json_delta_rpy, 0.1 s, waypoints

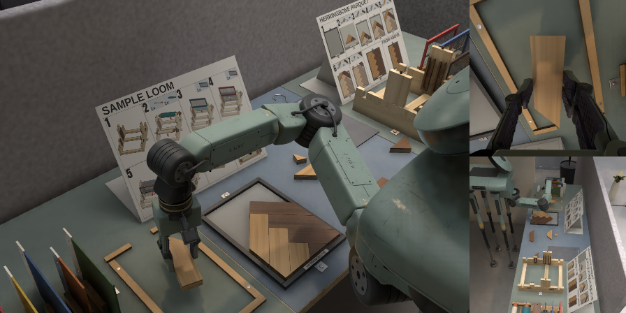R 577 194 899, 0 0 -100, 32 95 0, 43. Base. Camera 16 565 1677, 58 -54 -62, -68 -73 0

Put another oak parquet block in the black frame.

{"arm": {"position": {"x": 1.4, "y": -10.3, "z": 12.1}, "rotation": {"roll": -0.5, "pitch": 0.5, "yaw": -10.1}, "grip": 0.28}, "base": {"forward": 0.3, "left": 0.3, "turn_left": 0.0}}
